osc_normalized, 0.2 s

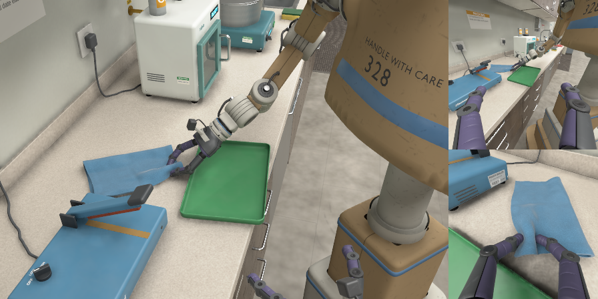R 355 -426 16, 79 -13 -60, -16 -99 0, 20, tips 0 -7 146, 0 29 146. L 377 116 241, -23 -95 -20, -97 22 7, 126, tips 0 75 146, 0 -74 147. Camera 671 411 765, -39 -69 -61, -87 49 0

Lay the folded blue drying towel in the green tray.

[0.000, 0.000, 0.000, 0.000, 0.000, 0.000, 0.74, 0.000, 0.018, 0.001, 0.000, 0.000, 0.000, 0.000, 0.000, 0.000, 0.000, 0.000, 0.000, -1.00, 0.000, 0.000, 0.000, 0.000, 0.000, 0.000]
